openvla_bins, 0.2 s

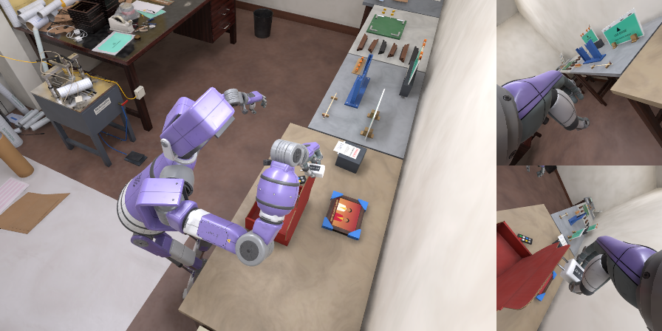R 221 9 1097, 48 63 61, 33 -77 55, 35, tips 16 20 124, 24 71 125, 6 71 125, -10 43 56. L 56 -297 1705, 22 39 89, -75 65 -10, 42, tips 15 -18 124, 24 -75 125, 6 -75 125, -10 -40 66. Base. Camera 1269, 1 -64 -77

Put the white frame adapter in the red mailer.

103 112 148 134 129 126 55 128 128 128 128 128 128 128 128 128 128 128 128 128 128 128 128 128 128 112 128 128 128 128 128 128 128 128 128 128 128 128 128 128 128
